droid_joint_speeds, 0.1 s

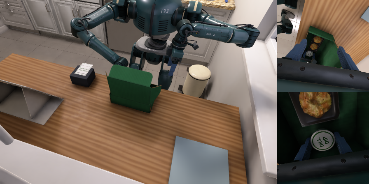R joints 87 28 -114 104 -104 65 -9, 416 -93 821, 7 0 -100, 100 0 7, 57. L joints 102 53 -86 125 98 -89 -6, 384 168 1059, 15 -10 -98, 97 21 13, 80. Torso joints 401. Base. Camera 1066 195 1621, -64 -18 -75, -30 95 3

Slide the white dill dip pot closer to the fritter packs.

[0.00, -0.02, 0.01, -0.01, 0.00, 0.00, 0.01, 0.51, 0.00, 0.00, 0.00, 0.00, 0.00, 0.00, 0.00, 0.27, 0.000, 0.000, 0.000, 0.00]
